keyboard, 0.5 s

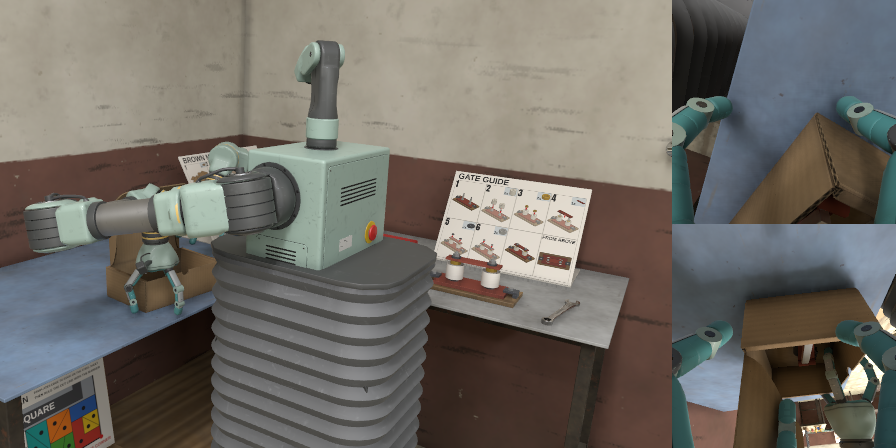R -346 483 1602, -25 88 -40, 35 -31 -89, 101, tips 0 -58 147, 50 29 147, -50 33 147. L -377 572 1360, 7 100 -3, -91 5 -41, 99, tips 0 58 146, 50 -29 147, -49 -30 146. Base. Camera 590, 1 25 97, 100 -6 0

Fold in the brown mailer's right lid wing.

R> d34 w36 middle -1 -3 0 L> r3 z3 middle -2 1 0
